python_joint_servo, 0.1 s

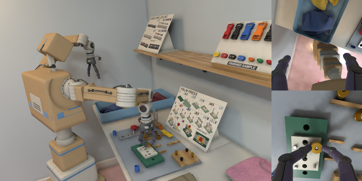R joints 91 77 -106 106 -74 -4 133, 298 -485 819, 0 1 -100, 96 -27 0, 21, tips 0 -19 145, 0 18 146. L joints 144 11 -116 89 -79 51 -109, 377 160 1132, 0 0 -100, 0 -100 0, 126, tips 0 75 146, 0 -74 147. Torso joints 478. Base. Camera -433 -1287 1497, 61 73 -30, 74 -67 -10
right.servo_j([1.590, 1.346, -1.850, 1.846, -1.288, -0.075, 2.328])
right.gripper.move(0.021)
right.move_thumb(0.000, -0.019, 0.145)
right.move_index(0.000, 0.018, 0.146)
left.servo_j([2.513, 0.195, -2.024, 1.554, -1.384, 0.893, -1.909])
left.gripper.move(0.126)
left.move_thumb(0.000, 0.075, 0.146)
left.move_index(0.000, -0.074, 0.147)
torso.move(0.478)
base.move(0.000, 0.000, 0.000)

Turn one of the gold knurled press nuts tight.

right.servo_j([1.587, 1.346, -1.845, 1.843, -1.290, -0.074, 2.375])
right.gripper.move(0.006)
right.move_thumb(0.000, 0.013, 0.127)
right.move_index(0.000, -0.028, 0.115)
